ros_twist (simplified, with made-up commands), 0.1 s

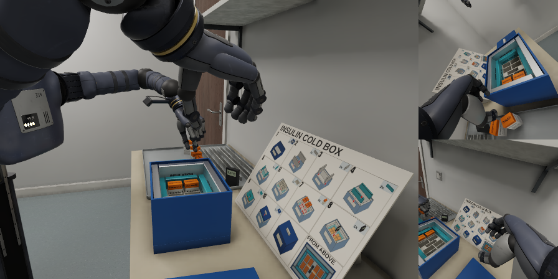R 684 -309 370, -5 47 -88, 78 57 26, 44, tips 15 17 124, 21 76 125, 4 76 125, -13 76 121, -27 79 109. L 560 132 176, 18 -4 -98, -63 76 -15, 22, tips 15 -21 124, 15 -73 125, 6 -43 74, -10 -40 66, -22 -39 60. Base. Camera 723 -671 435, -12 95 -27, 99 13 2

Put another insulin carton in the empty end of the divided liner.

right_twist: {linear: {x: 0.000, y: 0.000, z: 0.000}, angular: {x: 0.00, y: 0.00, z: 0.00}}
right_gripper: {position: 0.043}
right_thumb: {thumb_x: 0.000, thumb_y: 0.000, thumb_z: 0.000}
right_index: {index_x: 0.000, index_y: 0.000, index_z: 0.000}
right_middle: {middle_x: 0.000, middle_y: 0.000, middle_z: 0.000}
right_ring: {ring_x: 0.000, ring_y: 0.000, ring_z: 0.000}
right_little: {little_x: 0.000, little_y: 0.000, little_z: 0.000}
left_twist: {linear: {x: 0.016, y: 0.074, z: -0.157}, angular: {x: -0.12, y: -0.25, z: 0.14}}
left_gripper: {position: 0.021}
left_thumb: {thumb_x: 0.000, thumb_y: 0.000, thumb_z: 0.000}
left_index: {index_x: 0.000, index_y: 0.000, index_z: 0.000}
left_middle: {middle_x: 0.000, middle_y: 0.000, middle_z: 0.000}
left_ring: {ring_x: 0.000, ring_y: 0.000, ring_z: 0.000}
left_little: {little_x: 0.000, little_y: 0.000, little_z: 0.000}
cmd_vel: {linear: {x: 0.000, y: 0.000}, angular: {z: 0.00}}
